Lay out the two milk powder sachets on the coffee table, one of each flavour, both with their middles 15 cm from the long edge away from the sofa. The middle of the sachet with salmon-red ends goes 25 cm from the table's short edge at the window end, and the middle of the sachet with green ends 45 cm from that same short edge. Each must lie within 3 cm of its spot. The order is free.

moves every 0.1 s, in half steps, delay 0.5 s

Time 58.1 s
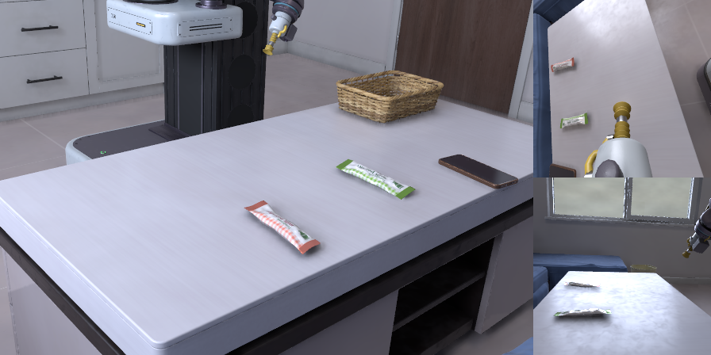C524 R506582612465577446437523574040e504544654

hold
R504500495497500495500
R512502489491498489500
R519502480484498482500
R525502474481498476500
R534504463481496473500
R546506455481492473500
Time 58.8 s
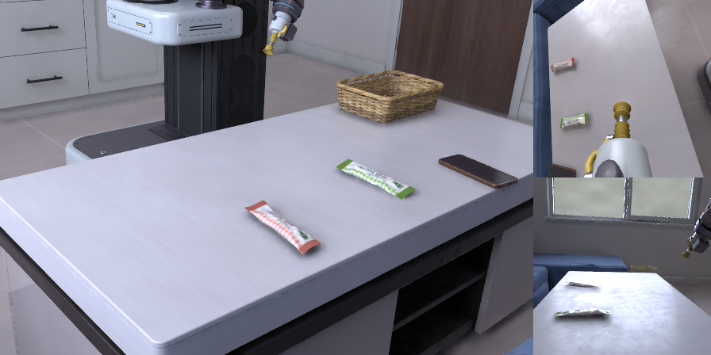C524 R506582612465577446437524574040e504544654

R556508442489490475500
R565512432501488480500
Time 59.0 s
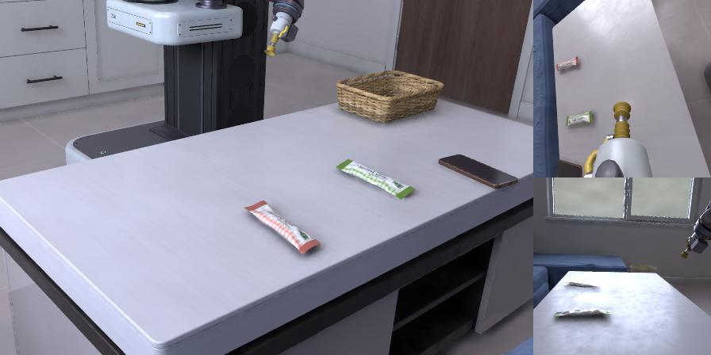C524 R508582610469576443438530572040e504545654

R571516424507488482500
R573520425508488484500
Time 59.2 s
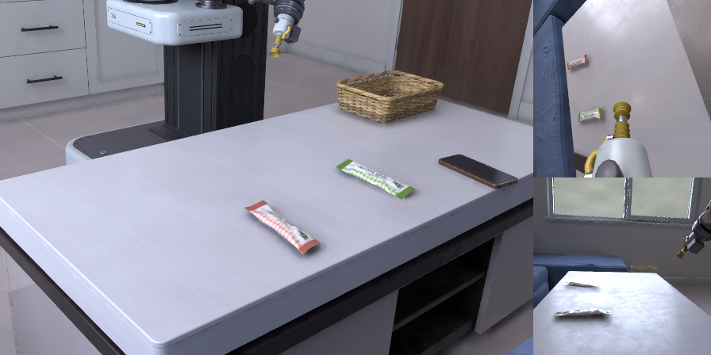C524 R510583607477574437441541569040e503545654

R572524427508486484500
R570528428508486484500
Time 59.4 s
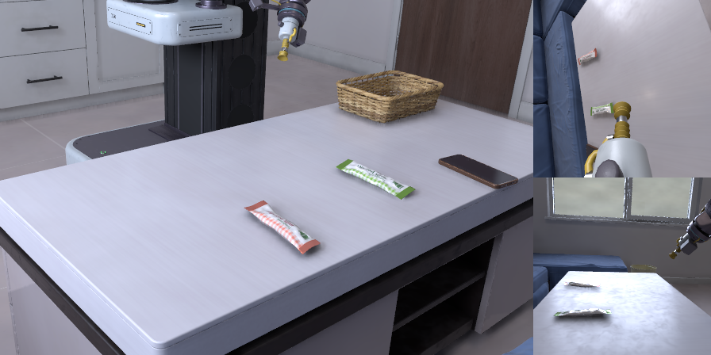C524 R516584602486572432443551565040e504547652

R569532430508486484500
R569538430507486485500
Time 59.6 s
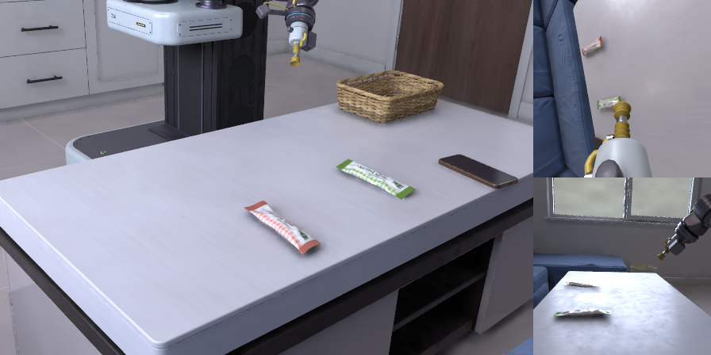C524 R523585594494574433444554563040e507548646

R566546430507488485500
R562552435507488485500
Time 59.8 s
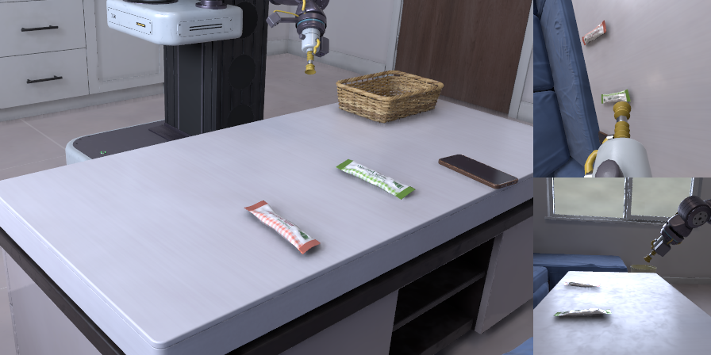C524 R531587586502576435444555562040e511549637

R556558442512486486500
R551564449513488490500
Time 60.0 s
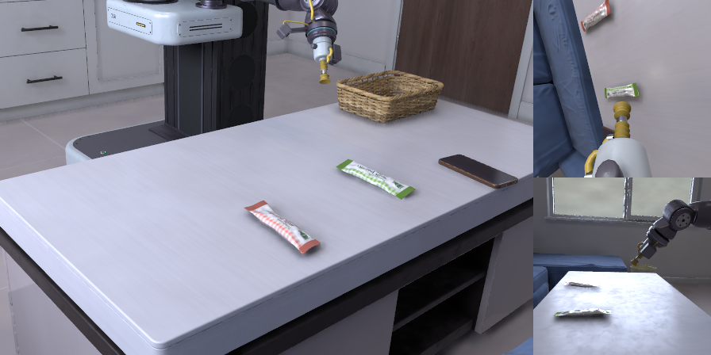C524 R539591578510578438445556561040e516551628

R540560458521490500500
R529548472528492507500
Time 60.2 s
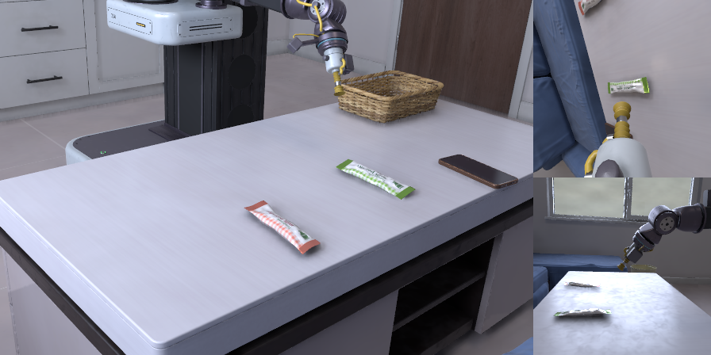C524 R546595570517578440445558560040e520554620

R517538483533494514500
R513538487533496517500
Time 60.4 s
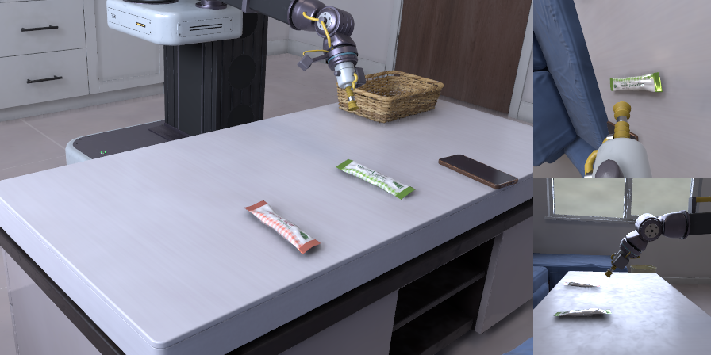C524 R553601564524579444445559560040e524558611

R509532489528498516500
R506528492524498512500
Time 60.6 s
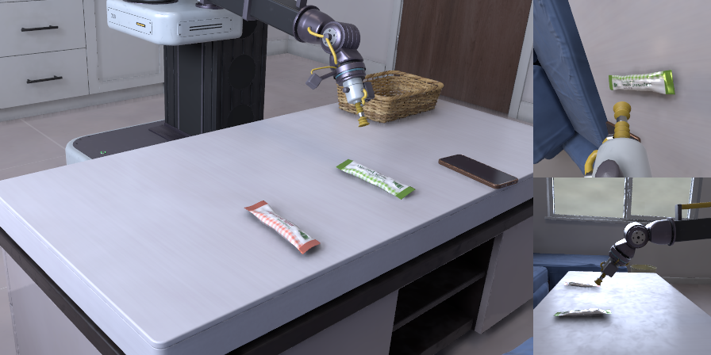C524 R558608558528582450444556561040e527564603

R504518495516498508500
hold
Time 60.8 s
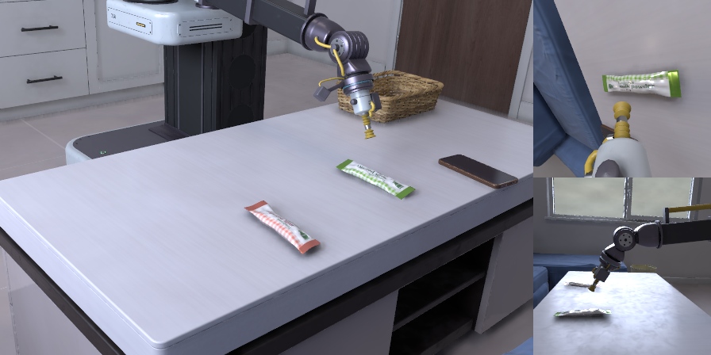C524 R560613556526588460440547565040e531566596

hold
R500500500
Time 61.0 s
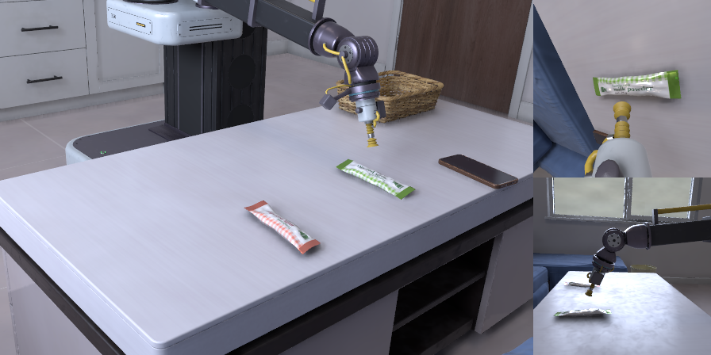C524 R562617554521593471437535569040e535568589

R503508497505500504500
R504518495511500509500
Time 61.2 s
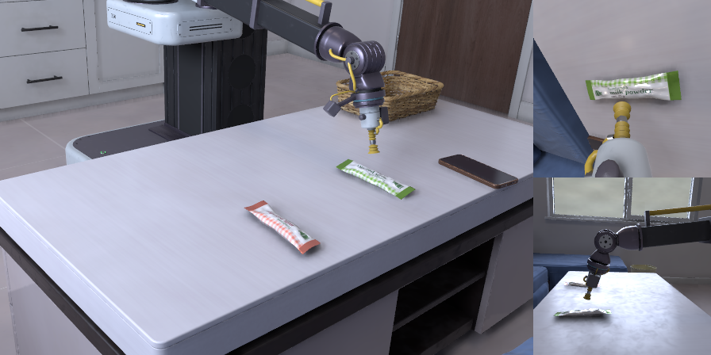C524 R562620554517596479435527571040e538569584

R507528495517500514500
R507534495520500517500
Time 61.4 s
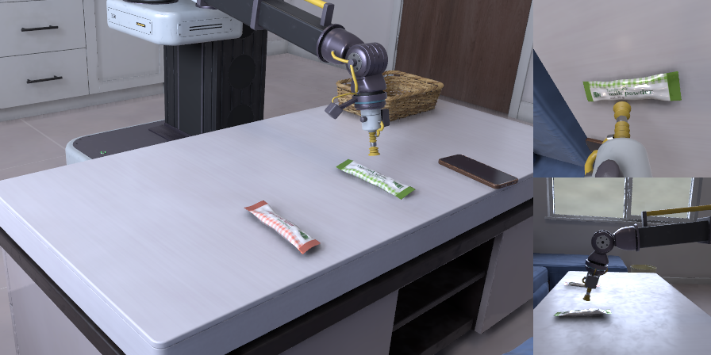C524 R562620553516597480435525571040e539569582

R505534494520500517500
R503530497518500513500
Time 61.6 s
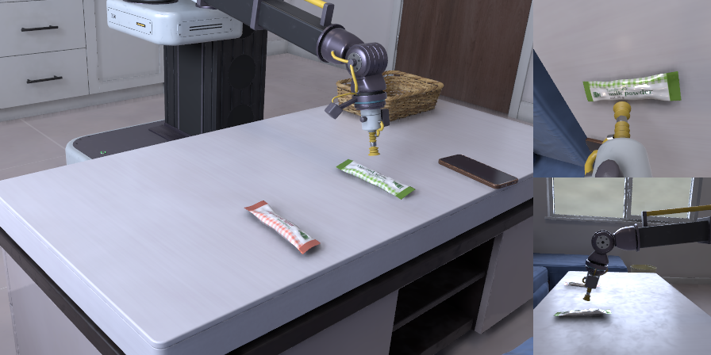C524 R562620553516597480434525571040e539569582

R501524498511500509500
R500518500505500504500
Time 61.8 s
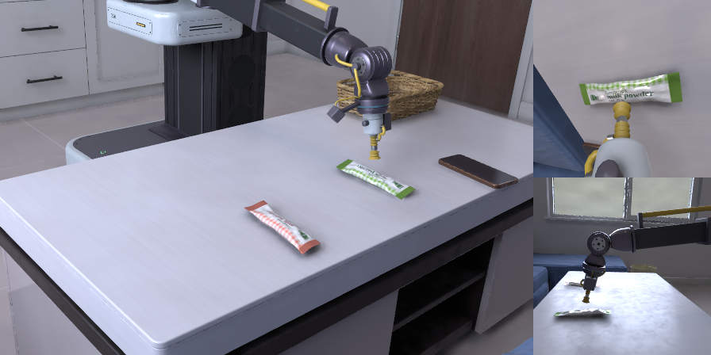C524 R563623553512598485434519572040e541571580

R500510500
hold
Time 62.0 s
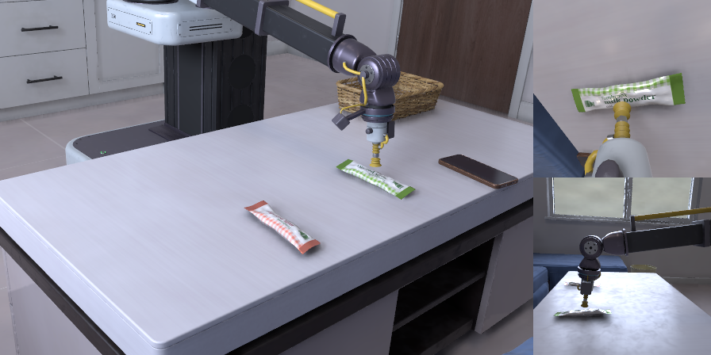C524 R564627552505600493433509573040e545573576

hold
R500504500500500500460
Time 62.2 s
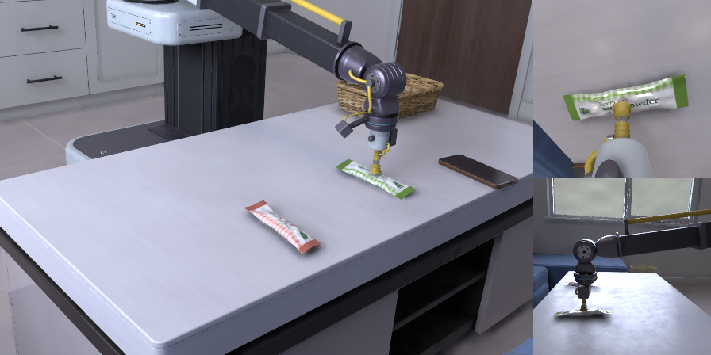C524 R564630552501600499432502574040e547576572

hold
hold
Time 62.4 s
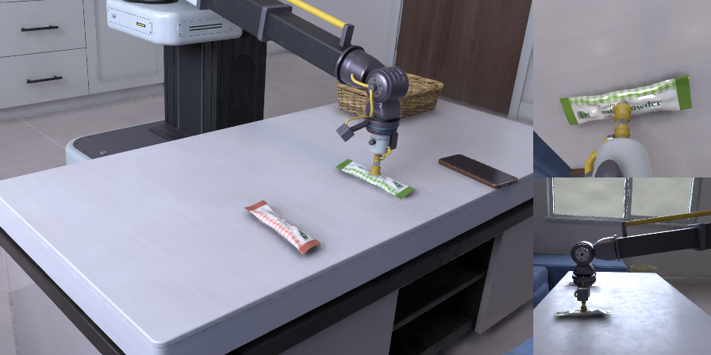C524 R564631552500600500432500574040e548578571

hold
hold
hold
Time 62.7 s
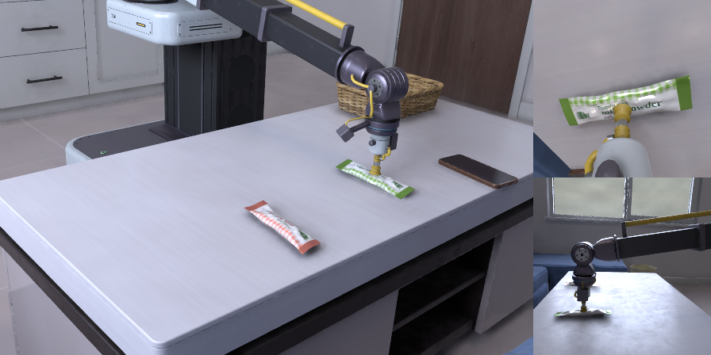C524 R564631552500600500432500574040e548578571

R498500499
R497486500497500497500
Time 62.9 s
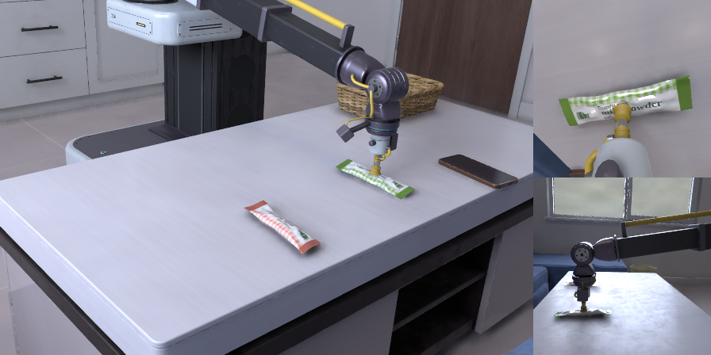C524 R564631552500600500432500574000e549578571

R496470502494500495500
R492458504488500490500
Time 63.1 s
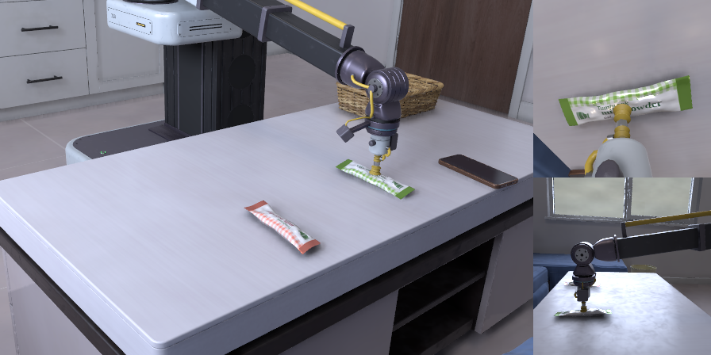C524 R564631552500600500432500574000e549578571

R489456504482500485500
R486460504480500483500
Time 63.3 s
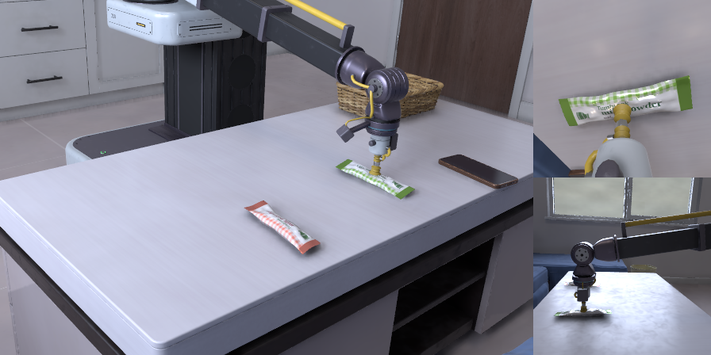C524 R564631552500600500432500574000e549578571

R486470504482500485500
R492484501
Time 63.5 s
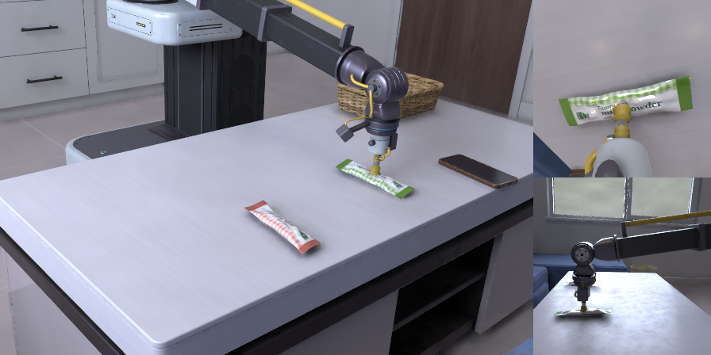C524 R564630552500600499432501574000e548577571

R497494500
hold
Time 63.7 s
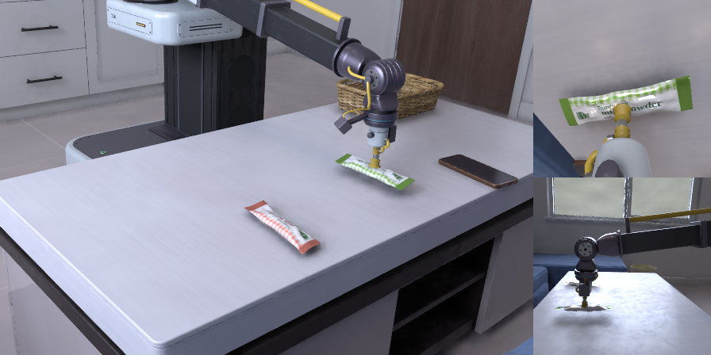C524 R563626552504600495433506574000e546574574

hold
R492488504492500494500
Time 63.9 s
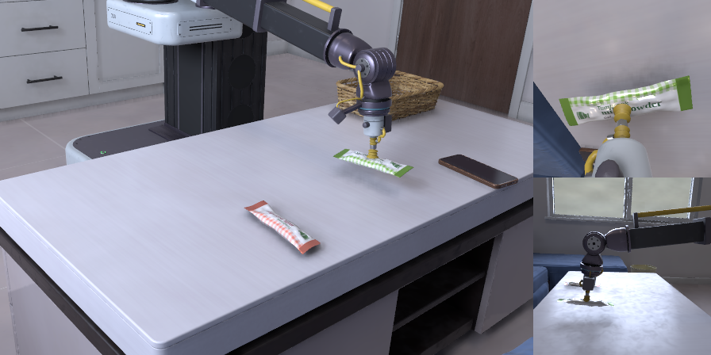C524 R562622553510599488433515573000e541570578

R479474506482500487500
R464462512476502482500
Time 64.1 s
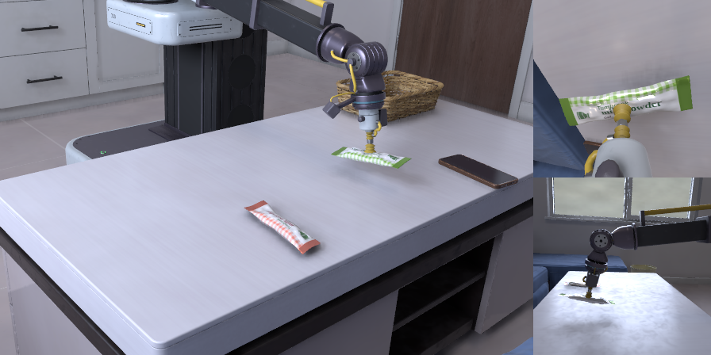C524 R560619553514598484434521572000e538569580

R452458514473502480500
R435456519468500479500
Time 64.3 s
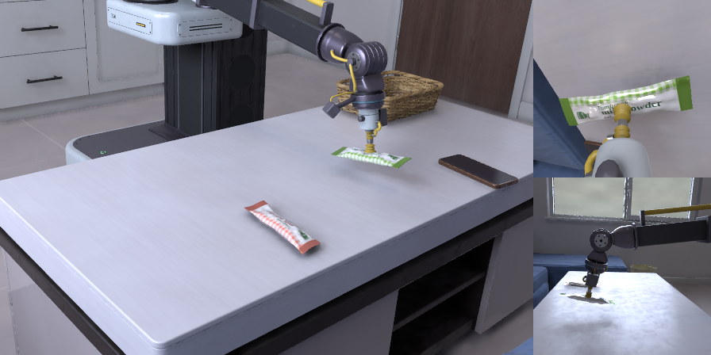C524 R561619553514598484434521572000e539569580

R421458523469500482500
R409464528475500487500
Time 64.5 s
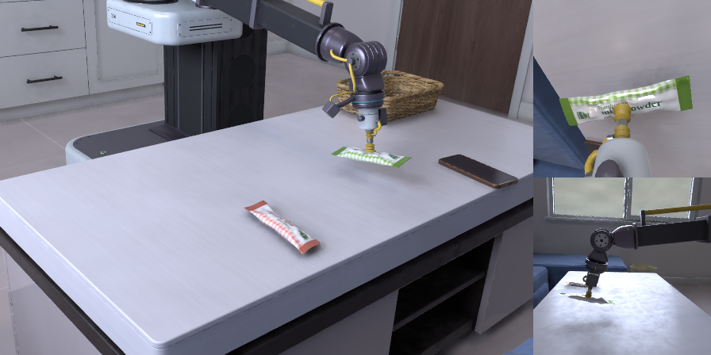C524 R560619553515597482434524571000e537568581

R400472529482502493500
R396484531490502499500
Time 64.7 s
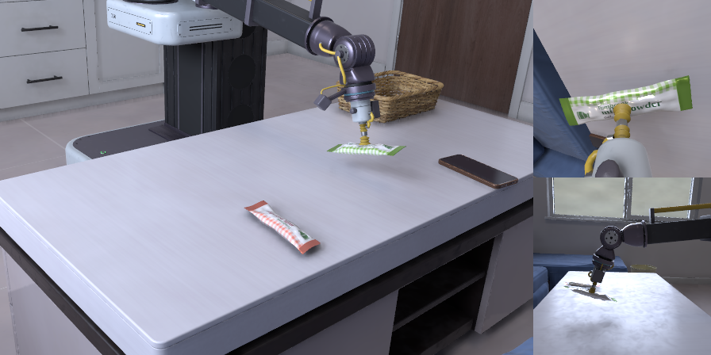C524 R557615554521594473436534569000e531566587

R396492531496502505500
R396502531498502506500
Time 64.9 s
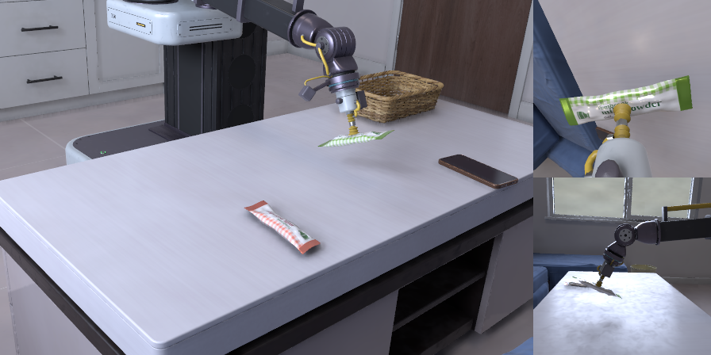C524 R550610556528588463440546565000e521564594

R396510531499502507500
R396522531505502512500
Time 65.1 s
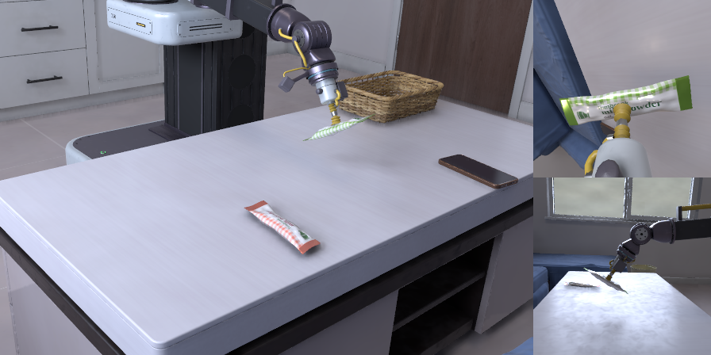C524 R540606559533583454442556560000e510563601

R402532530514502517500
R414538525526502519500
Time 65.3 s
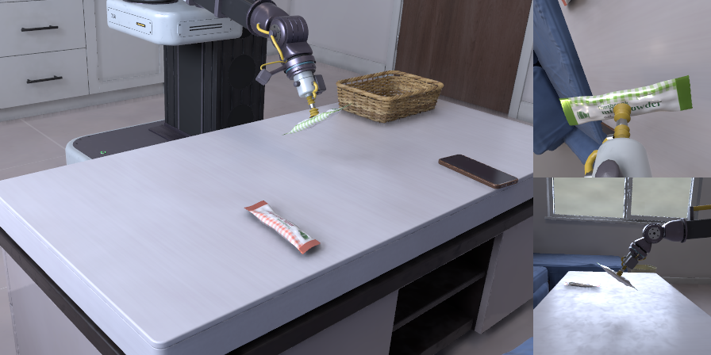C524 R529604562533581451443559558000e500562607

R428542521530500520500
R442544517533500520500
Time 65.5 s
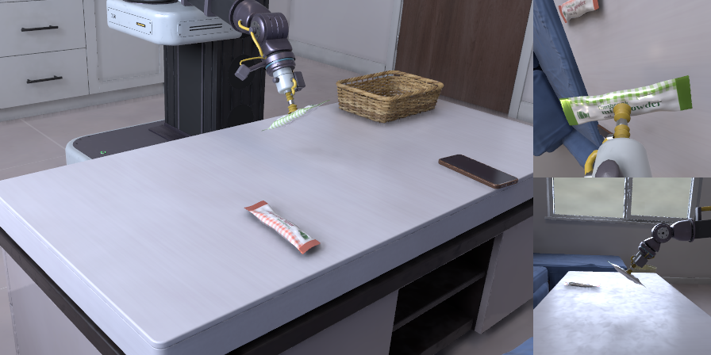C524 R518604565531581450442558558000e490561611

R453546513534500518500
R465546510536500517500
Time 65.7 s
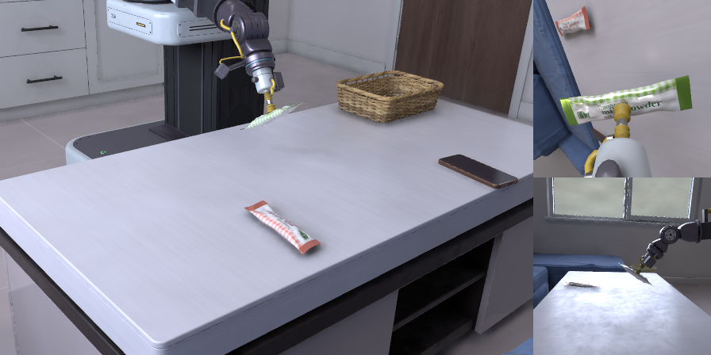C524 R507606569527583451441555559000e482562614

R474548509534500515500
R482546506530500514500
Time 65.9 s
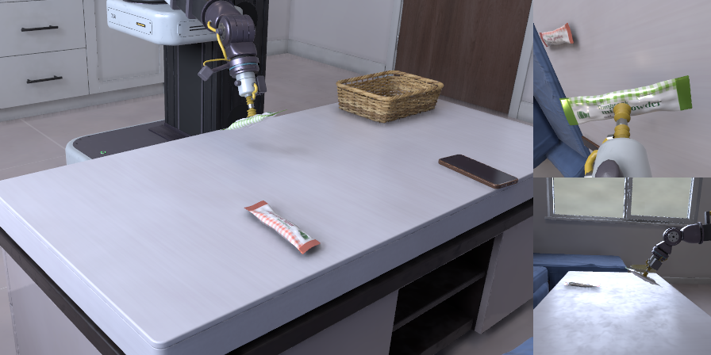C524 R497610571521588458438545564000e476563614

R487544503525500511500
R493536502515500507500
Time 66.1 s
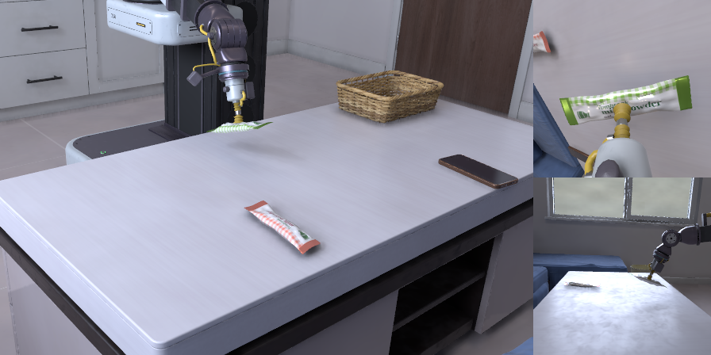C524 R491615573515594469435533568000e473565611

R497526500507500504530
R500512500
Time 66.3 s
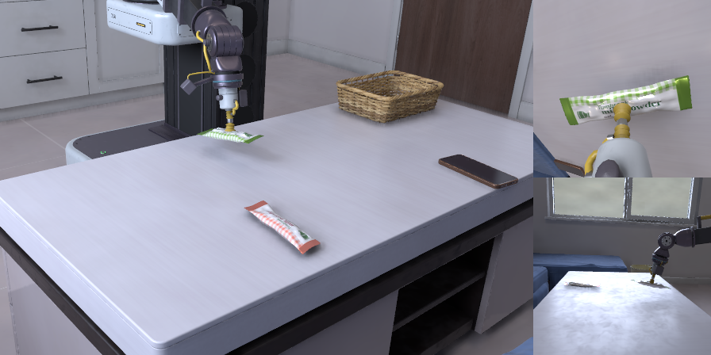C524 R487620574509598481433520572000e473568606

R500504500
hold
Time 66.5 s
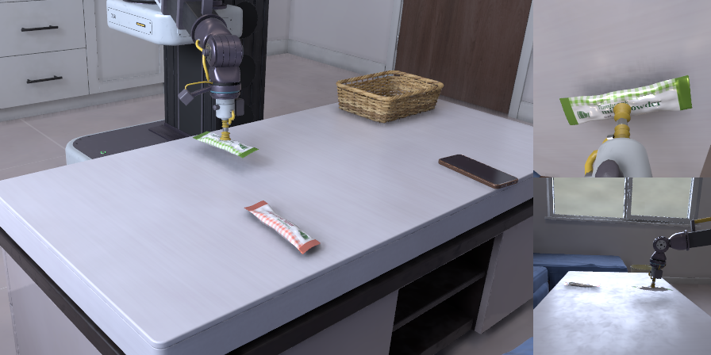C524 R484625575503600492432508573000e473571601

hold
hold
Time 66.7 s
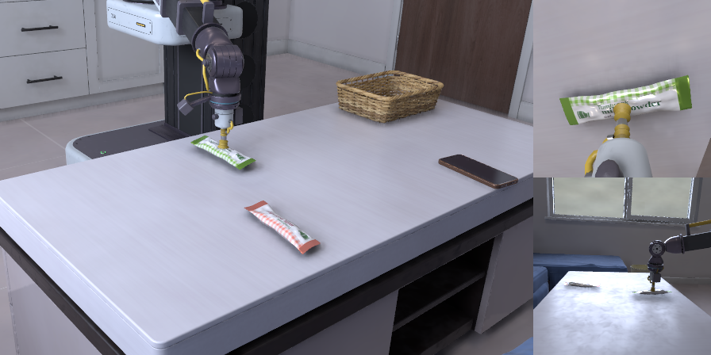C524 R483629575500600499432501573000e474575598

R501482498491500495500
R502462494481500492500
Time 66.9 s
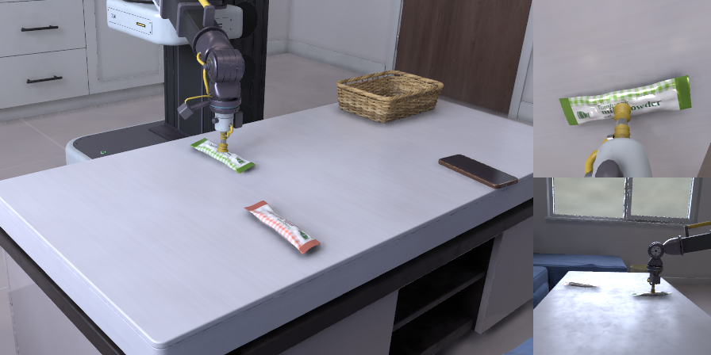C524 R483631575500600500432500573040e474576598

R503454490473500488500
R507456485467500486500
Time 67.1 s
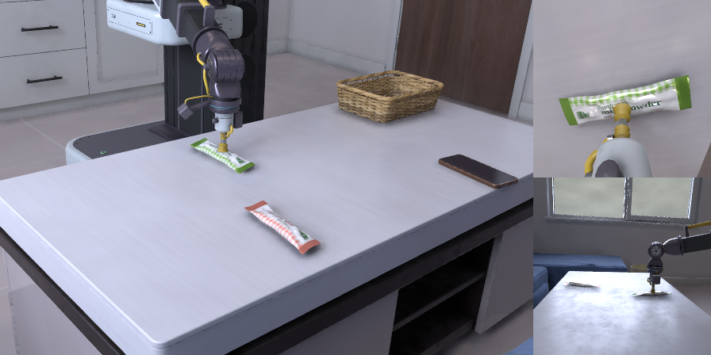C524 R483631575500600500432500573040e474576598

R508458481463500485500
R508462478463500485500
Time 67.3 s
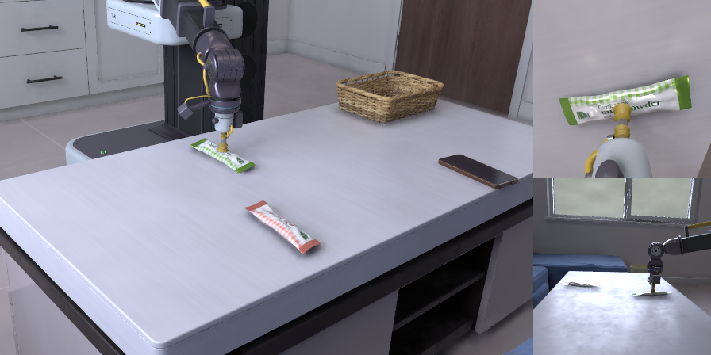C524 R483630575500600500432500573040e474576598

R510464472463500485500
R513466466465500486500
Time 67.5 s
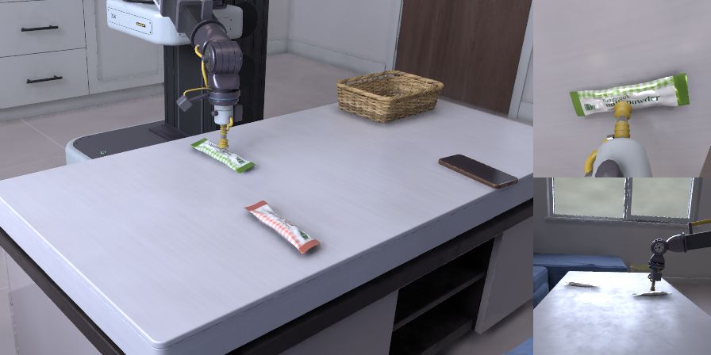C524 R484626575504600491432509573040e473573600

R518462453469500487500
R523460438473500488500
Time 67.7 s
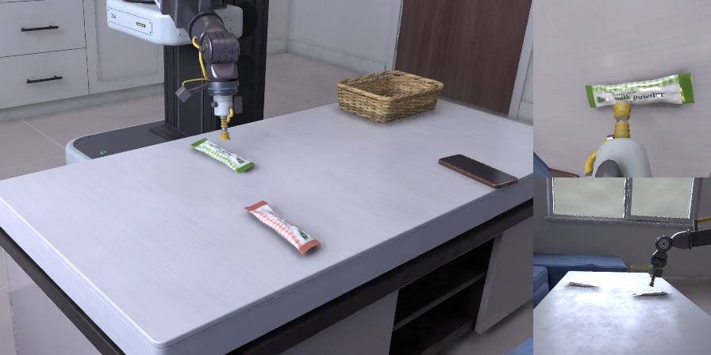C524 R485621573509597479433522571040e471570604

R530462418482500493500
R534466406491500498500
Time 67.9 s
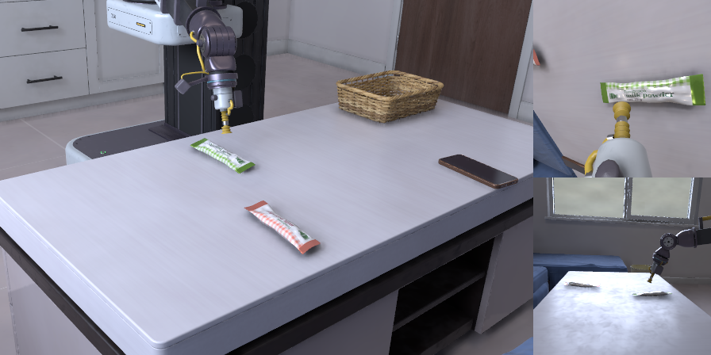C524 R485617570514593466435535567040e469568608

R539474397496500499500
R539484397
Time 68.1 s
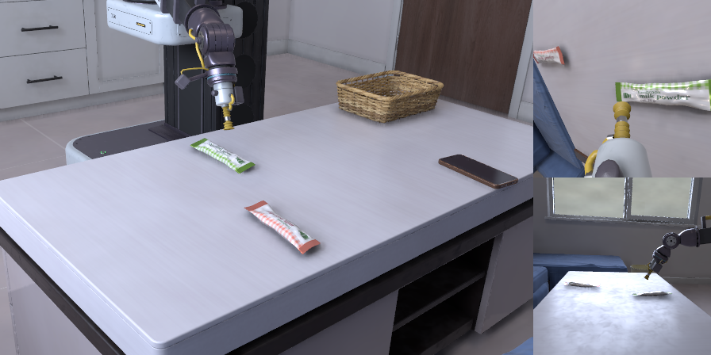C524 R487614566519587455437546562040e468567611

R538494396497502497500
R538502396496502499500
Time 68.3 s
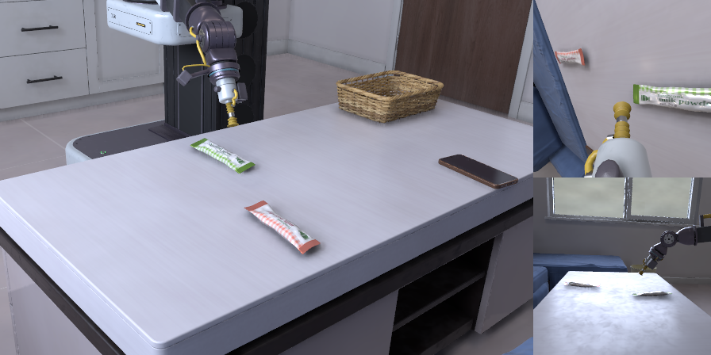C524 R490609559522582447439554558040e469565609

R538510396496500499500
R539520397
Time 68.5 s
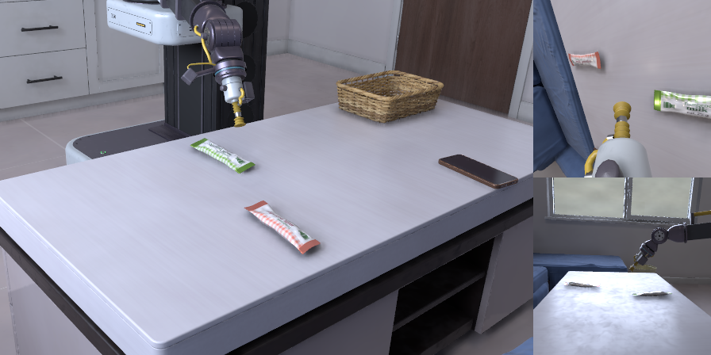C524 R494606548523581446439555557040e473563600

R537530403500500500500
R534538409506500502500
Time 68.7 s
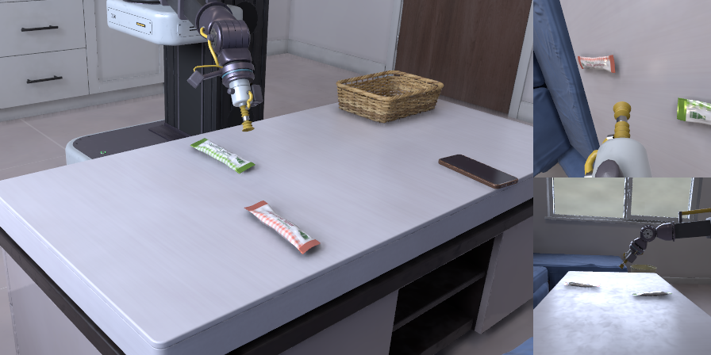C524 R498604537523580445439556556040e477562589

R525536430518500507500
R517532452529500512500
